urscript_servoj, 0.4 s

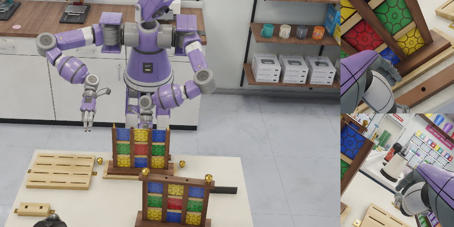R joints 107 72 -123 133 -9 -61 105, 477 -238 186, 50 0 -87, 87 0 50, 13, tips 20 63 113, 21 91 126, 4 90 125, -10 38 59. L joints 95 20 -112 105 31 -74 104, 462 -3 56, 1 0 -100, -100 -1 -1, 46, tips 15 -16 124, 24 -78 126, 6 -77 126, -10 -40 66. Torso joints 492. Base. Camera 2001 85 1367, -81 2 -58, -1 100 5
servoj([1.8751, 1.2522, -2.1392, 2.3266, -0.1651, -1.0568, 1.8250]) # right
rq_move(220) # right
set_thumb([0.020, 0.063, 0.113]) # right
set_index([0.021, 0.091, 0.126]) # right
set_middle([0.004, 0.090, 0.125]) # right
set_ring([-0.010, 0.038, 0.059]) # right
servoj([1.6526, 0.3570, -1.9528, 1.8321, 0.5396, -1.2852, 1.8208]) # left
rq_move(131) # left
set_thumb([0.015, -0.016, 0.124]) # left
set_index([0.024, -0.078, 0.126]) # left
set_middle([0.006, -0.077, 0.126]) # left
set_ring([-0.010, -0.040, 0.066]) # left
set_torso([0.492])
set_base([0.000, 0.000, 0.0000])

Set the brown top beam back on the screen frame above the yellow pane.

servoj([1.8753, 1.2510, -2.1389, 2.3271, -0.1639, -1.0585, 1.8247]) # right
set_index([0.021, 0.092, 0.126]) # right
set_ring([-0.010, 0.037, 0.059]) # right
servoj([1.5874, 0.3391, -1.9692, 1.7675, 0.4793, -1.2507, 1.8321]) # left
rq_move(161) # left
set_thumb([0.015, -0.020, 0.124]) # left
set_index([0.023, -0.073, 0.126]) # left
set_middle([0.006, -0.074, 0.125]) # left
set_base([0.000, 0.000, 0.0001])
